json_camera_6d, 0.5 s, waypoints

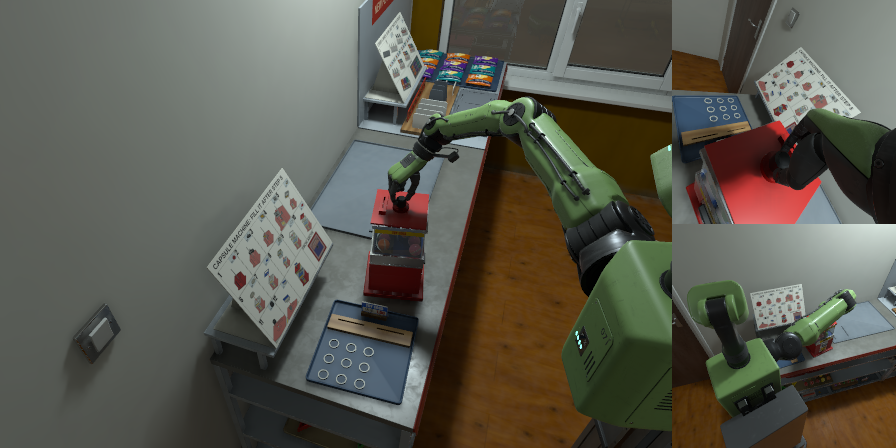R 190 -73 1369, 2 74 67, -94 25 -24, 13, tips 13 29 124, 16 69 126, 7 44 70, -10 41 62. Base. Camera 1210, -2 -74 -67
{"arm": {"position": [0.190, -0.073, 1.369], "rotation": [0.342, 0.627, -0.700, -0.939, 0.245, -0.240], "gripper": 0.013, "thumb": [0.013, 0.029, 0.124], "index": [0.016, 0.069, 0.126], "middle": [0.007, 0.044, 0.070], "ring": [-0.010, 0.041, 0.062]}, "base": [0.000, 0.000, 0.000]}

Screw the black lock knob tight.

{"arm": {"position": [0.191, -0.073, 1.368], "rotation": [0.341, 0.628, -0.699, -0.940, 0.245, -0.238], "gripper": 0.016, "thumb": [0.002, 0.028, 0.124], "index": [0.027, 0.069, 0.126], "middle": [0.007, 0.044, 0.070], "ring": [-0.010, 0.041, 0.062]}, "base": [0.000, 0.000, 0.000]}
